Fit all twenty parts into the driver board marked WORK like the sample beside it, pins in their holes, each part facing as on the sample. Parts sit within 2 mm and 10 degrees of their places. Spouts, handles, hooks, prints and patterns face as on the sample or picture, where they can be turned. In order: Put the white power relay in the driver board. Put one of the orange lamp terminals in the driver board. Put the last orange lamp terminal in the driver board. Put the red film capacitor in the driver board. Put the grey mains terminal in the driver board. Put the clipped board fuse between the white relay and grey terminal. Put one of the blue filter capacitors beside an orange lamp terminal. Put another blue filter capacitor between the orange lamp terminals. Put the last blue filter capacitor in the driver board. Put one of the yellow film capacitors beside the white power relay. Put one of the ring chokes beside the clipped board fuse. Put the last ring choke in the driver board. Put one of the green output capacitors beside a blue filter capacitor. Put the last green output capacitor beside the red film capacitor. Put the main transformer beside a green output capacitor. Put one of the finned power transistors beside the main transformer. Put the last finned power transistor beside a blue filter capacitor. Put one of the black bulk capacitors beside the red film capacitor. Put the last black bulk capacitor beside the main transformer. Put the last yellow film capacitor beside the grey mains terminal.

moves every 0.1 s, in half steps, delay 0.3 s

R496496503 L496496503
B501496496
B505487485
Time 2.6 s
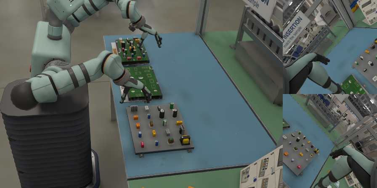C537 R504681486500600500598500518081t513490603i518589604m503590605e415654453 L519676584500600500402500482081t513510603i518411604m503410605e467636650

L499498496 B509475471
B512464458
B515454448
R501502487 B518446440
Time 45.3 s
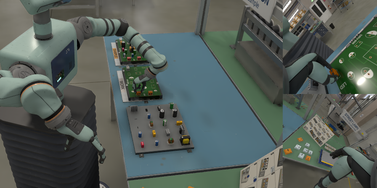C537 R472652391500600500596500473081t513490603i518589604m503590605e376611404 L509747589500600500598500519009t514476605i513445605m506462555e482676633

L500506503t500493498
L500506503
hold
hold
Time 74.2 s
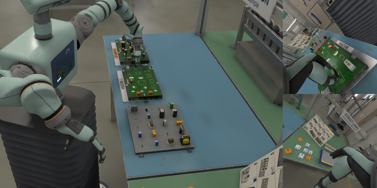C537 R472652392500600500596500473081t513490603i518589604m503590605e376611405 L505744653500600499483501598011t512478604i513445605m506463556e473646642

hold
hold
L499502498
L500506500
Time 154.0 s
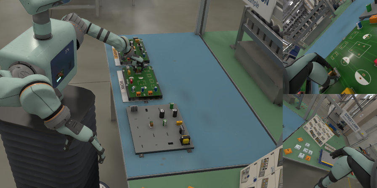C537 R471652391500600500596500473081t513490603i518589604m503590605e376611405 L508750644502600497401502484011t513478604i513446605m506463555e418676647

L500490500i500501500
L500480500
L499464498
L499446498
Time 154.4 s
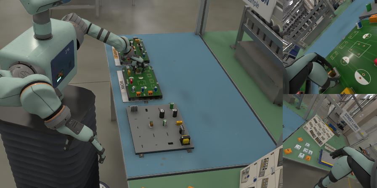C537 R472652391500600500596500473081t513490603i518589604m503590605e376611405 L508750644502600497401502484021t513483604i513436605m506463560e418677647

L503448480499504498500
L508468444500510500500
L514486412500520500500t500501500i500499500
L517494390500538500500
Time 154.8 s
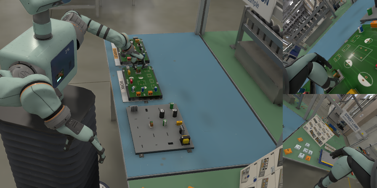C537 R472652391500600500596500473081t513490603i518589604m503590605e376611405 L508743644502600497401502484020t513483604i513438605m506463562e417671648

L520496380500550500500
L520498377501554502500e567496510
L519498376501556502500e581500504
L519498376500558500500e590500500
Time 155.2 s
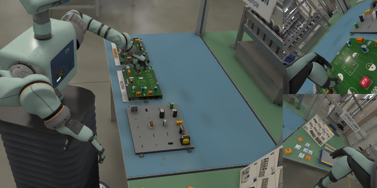C537 R471652391500600500596500473081t513490603i518589604m503590605e376611405 L511739626502600497400502501021t513484604i513437605m506463562e421671649

L519496376498558501500e594506495
L519496376498556501500
L517496377500556500500
L517496377500556500500
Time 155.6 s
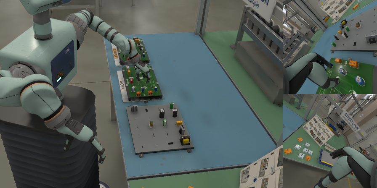C537 R472652391500600500596500473081t513490603i518589604m503590605e376611405 L515739599500600499409501542021t513484604i513437605m506463562e437672650

L519498376500556500500e593554448
L519498376500558500500e594558435
L518498377500556500500e592552426
L517500382499550498500e584546419
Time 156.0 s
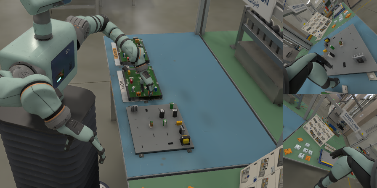C537 R472652391500600500596500473081t513490603i518589604m503590605e376611405 L519739572500600500434500575021t513484604i513437605m506463562e458678644

L515506396499538498500e567540422
L510516420498522501500
L505520446498510501500
L501520474499504498500
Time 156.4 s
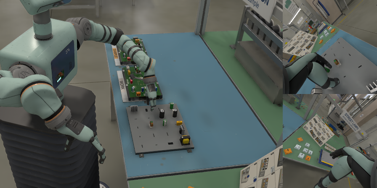C537 R472653391500600500596500473081t513490603i518589604m503590605e376611405 L523740546500600501470499595021t513484604i513437605m506463562e478690628

L500514493
hold
L498498501
hold
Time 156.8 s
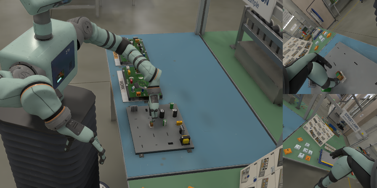C537 R472653391500600500596500473081t513490603i518589604m503590605e376611405 L525744533499600501481499598021t513484604i513437605m506463562e485696618

hold
hold
hold
L498498504
hold
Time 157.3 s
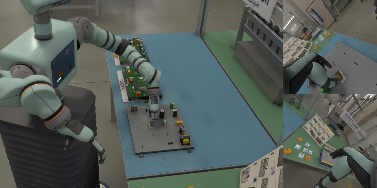C537 R472653391500600500596500473081t513490603i518589604m503590605e376611405 L525745532500600500480500598021t513484604i513437605m506463562e484696617

hold
hold
L498506501
L498516501500502500500
L500522500
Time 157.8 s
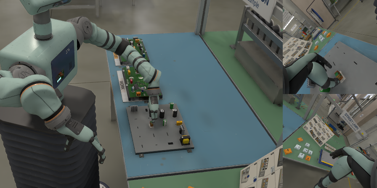C537 R472652391500600500596500473081t513490603i518589604m503590605e376611405 L525745533500600500480500598021t513484604i513437605m506463562e484696617

L498522501
L498518501
L498512501t500498500i500502500
L498504501t500496500i500504500
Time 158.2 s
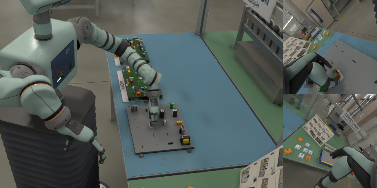C537 R472653391500600500596500473081t513490603i518589604m503590605e376611405 L525749533500600500481500598021t513484604i513437605m506463562e484698616

hold
Lt500496500i500504500
Li500503500
Lt500497500i500503500
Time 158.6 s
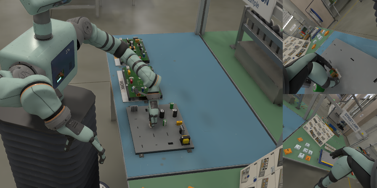C537 R472652391500600500596500473081t513490603i518589604m503590605e376611405 L525752533500600500481500598018t513482604i513439605m506463562e483699616

Lt500497500i500504500
hold
Lt500497500i500504500
Lt500498500i500502500
L498496501t500495499i500504499m500500498
L498482501m500500497
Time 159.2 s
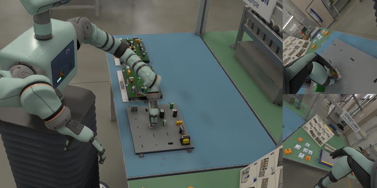C537 R472653391500600500596500473081t513490603i518589604m503590605e376611405 L525752533500600500481500598012t513478604i513444605m506463562e483699616

L498464504t500493499i501506499
L499444516t500495499i501505499m500500497
L498434534m500500497
L497444570t499502501i499499501m500500504
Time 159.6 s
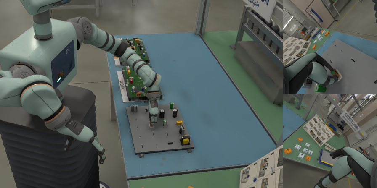C537 R472653391500600500596500473081t513490603i518589604m503590605e376611405 L525749533500600500481500598007t513475604i513447605m506463560e483698616

L498462604t499500501i499501501e461450572
L499480621t500499501e447450572
L498492627t500497500i500504500e442452563
L498498594500502500500t500496500i500505500e458464541
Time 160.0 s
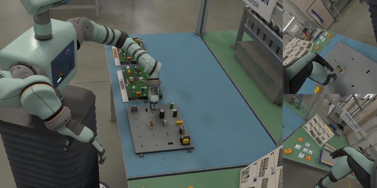C537 R472653391500600500596500473081t513490603i518589604m503590605e376611405 L525737544500600500481500598003t513472604i513450605m506464559e483689625

L499498538t500496500i501505500
Li501505500
Lt500496500
L500498493500500500500t500505500i499493500
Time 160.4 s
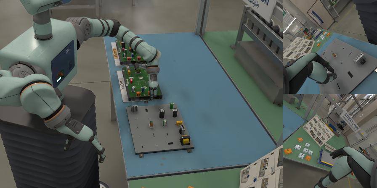C537 R472652392500600500596500473081t513490603i518589604m503590605e376611405 L525736565500600500482500598000t513470604i513453605m506463563e472680638

L497498480t500512500i499486499
L497496460t500517500i499481499
L499496436
L499500416
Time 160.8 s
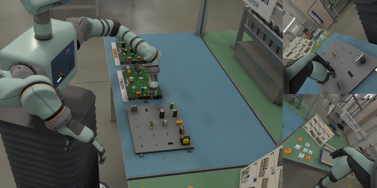C537 R472653391500600500596500473081t513490603i518589604m503590605e376611405 L525736565500600500482500598000t513468604i514456606m506463563e472680638

L499502396
L499510396500500500500
L499526416
L498534447
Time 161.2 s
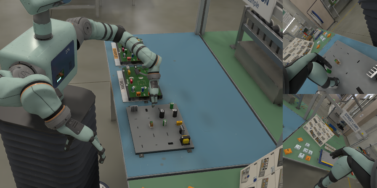C537 R472652391500600500596500473081t513490603i518589604m503590605e376611405 L525737549500600500482500598021t513484604i513437605m506463563e478685631

L498532477
L498522497
L497510502
hold
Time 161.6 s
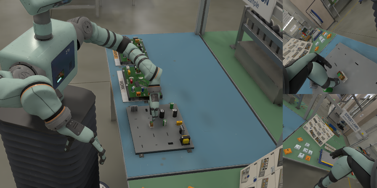C537 R472653391500600500596500473081t513490603i518589604m503590605e376611405 L525743532499600500482500598022t513484604i513437605m506463563e486693618

hold
L500508503502498499500
L500520503502496499500
L498524501
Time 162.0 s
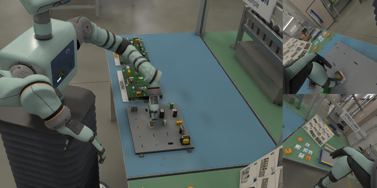C537 R472652391500600500596500473081t513490603i518589604m503590605e376611405 L525745532500600500482500598022t513484604i513437605m506463563e485695617

L498524501
L498518501
L500512503
hold
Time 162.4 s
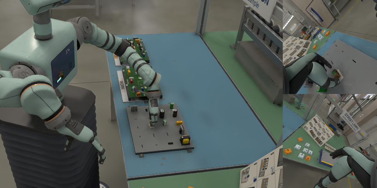C537 R472653391500600500596500473081t513490603i518589604m503590605e376611405 L525749532500600501480499598022t513484604i513437605m506463563e484697616

L498500501
Lt500496500i500501500
Lt500494500i500504500
hold
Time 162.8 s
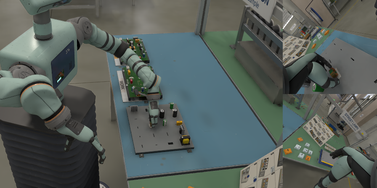C537 R472652391500600500596500473081t513490603i518589604m503590605e376611405 L525752533500600501480499598022t513484604i513437605m506463563e483699616

Lt500495500i500504500
Lt500496500i500503500
Lt500501500i500503500
Li500503500
Li500503500
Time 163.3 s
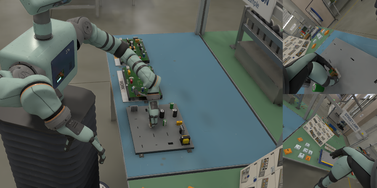C537 R472653391500600500596500473081t513490603i518589604m503590605e376611405 L525753532500600501480499598015t513480604i513440605m506463563e483699616

Li500503500
Li500503500
Li500503500
Lt500496500i500501500m500500499
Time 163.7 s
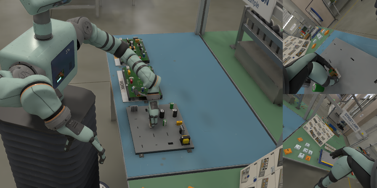C537 R472653391500600500596500473081t513490603i518589604m503590605e376611405 L525753532500600501480499598014t513480605i513443605m506463563e483699616

Lt501491499i501505499m500500498
Lt501489498i501507498m500500497
Li501508498
L498494501t500491498i501510497m500500497
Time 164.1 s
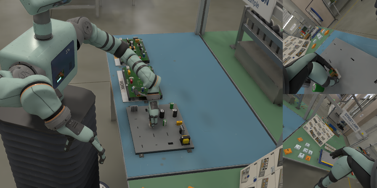C537 R472653391500600500596500473081t513490603i518589604m503590605e376611405 L525753532500600501480499598014t513480605i513445605m506463563e483699616

L498492501
L498492501m500500497e497504500
L498492501
hold
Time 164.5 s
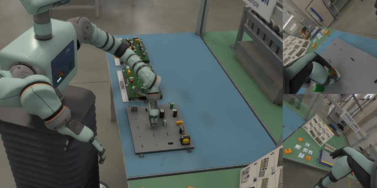C537 R472652391500600500596500473081t513490603i518589604m503590605e376611405 L525752532500600501480499598010t513477604i513445605m506463559e483699616

Lm500500497
hold
hold
L498480501m500499498
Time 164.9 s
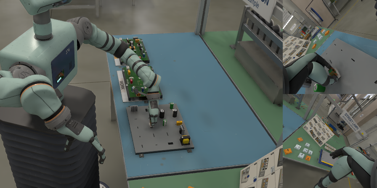C537 R472652391500600500596500473081t513490603i518589604m503590605e376611405 L525751532500600501480499598010t512477604i513446605m506463557e483699616

L498462504
L499446518
L499438538
L498448574
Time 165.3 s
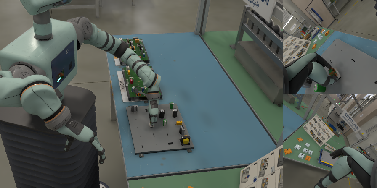C537 R472653391500600500596500473081t513490603i518589604m503590605e376611405 L525750532500600501480499598010t512477604i513446605m506463554e483698616

L498466607
L497482622e448448571
L496494625e441454562
L499498626
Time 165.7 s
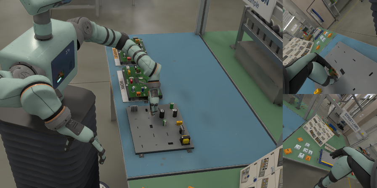C537 R472653391500600500596500473081t513490603i518589604m503590605e376611405 L525739541501600501480499598011t512477604i513446605m506462553e483689625

L499498626501502502500
L498500624
L498498624
L498498627500502500500
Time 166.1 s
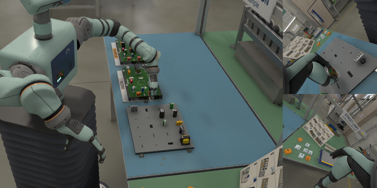C537 R472652391500600500596500473081t513490603i518589604m503590605e376611405 L525736568501600500480500598011t512477604i513446605m506462553e470678639

L498498627
L497498625
L497500625
L497504620
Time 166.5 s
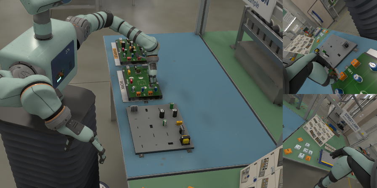C537 R472653391500600500596500473081t513490603i518589604m503590605e376611405 L525737596500600500482500598011t512477604i513446605m506462553e460670646

L497510612
L497522590503502500500
L497532562
L498530534
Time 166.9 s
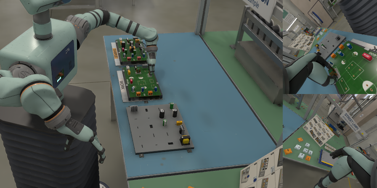C537 R472652391500600500596500473081t513490603i518589604m503590605e376611405 L525737623500600499482501598011t512477604i513446605m506462553e456668648

L498524511
L498514501
hold
hold
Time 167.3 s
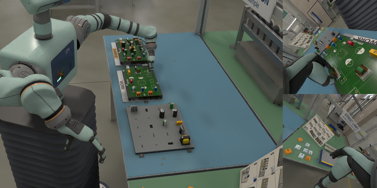C537 R472652392500600500596500473081t513490603i518589604m503590605e376611405 L525743638500600500483500599011t512477604i513446605m506462553e458674646

hold
hold
L497496500
L497500500497498500500
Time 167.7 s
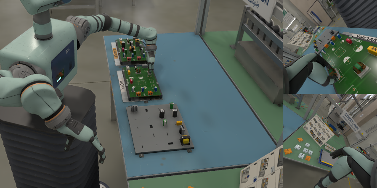C537 R472652391500600500596500473081t513490603i518589604m503590605e376611405 L525745638500600501483500599011t512477604i513446605m506462553e458675645

L497506502493496500500
L497506502493496500500
L498504501
L500502500
L499502498
